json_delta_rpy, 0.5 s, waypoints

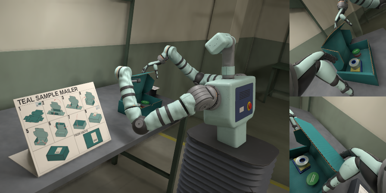R 613 -11 1002, -10 22 -97, 91 41 -1, 81, tips 12 -11 103, 18 89 104, 3 89 106. L 548 240 943, -1 -32 -95, -74 64 -21, 81, tips 13 11 103, 18 -89 104, 3 -90 106. Base. Camera -469 1346 1441, 60 -74 -32, -74 -66 14

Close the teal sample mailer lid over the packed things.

{"right": {"position": {"x": -12.2, "y": 48.1, "z": 8.8}, "rotation": {"roll": -6.0, "pitch": -0.5, "yaw": -14.7}, "grip": 0.99, "thumb": {"thumb_x": 0.9, "thumb_y": -0.1, "thumb_z": 0.0}, "index": {"index_x": 0.3, "index_y": 0.8, "index_z": 0.1}, "middle": {"middle_x": 0.0, "middle_y": -0.2, "middle_z": 0.0}}, "left": {"position": {"x": 1.0, "y": -6.5, "z": -0.6}, "thumb": {"thumb_x": 0.0, "thumb_y": 0.0, "thumb_z": 0.2}, "index": {"index_x": 0.1, "index_y": -0.2, "index_z": 0.1}, "middle": {"middle_x": 0.0, "middle_y": -0.2, "middle_z": 0.0}}}
